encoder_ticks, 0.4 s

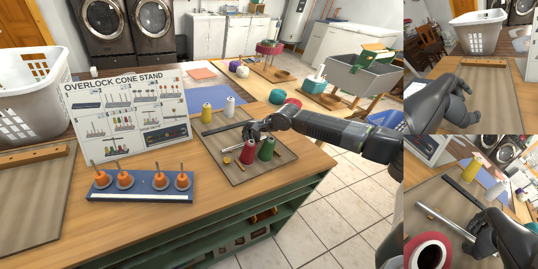R joints 83 72 -91 88 75 -41 19, 545 -442 823, 0 0 -100, 100 7 0, 28, tips 15 25 124, 21 68 125, 4 68 125, -12 69 122, -28 71 110. L joints 76 92 -74 119 63 -47 78, 468 391 933, 24 -40 -88, -87 -50 0, 26, tips 15 -19 124, 15 -75 126, 7 -43 74, -10 -41 66, -21 -39 60. Torso joints 239. Base. Head -22 36. Camera 118 -33 1335, 69 -30 -66, -37 -93 3
2988,2868,1010,3048,2905,1584,2259,28,15,25,124,21,68,125,4,68,125,-12,69,122,-28,71,110,2910,3089,1202,3403,2769,1513,2935,26,15,-19,124,15,-75,126,7,-43,74,-10,-41,66,-21,-39,60,239,0,0,2048,1800,2461

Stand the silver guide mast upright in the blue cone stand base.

2986,2867,1010,3048,2903,1586,2260,18,15,30,124,21,63,125,4,63,125,-12,64,122,-28,66,110,2910,3089,1202,3403,2769,1513,2935,26,15,-19,124,15,-76,125,7,-44,73,-10,-41,66,-21,-39,60,239,0,0,2048,1800,2461
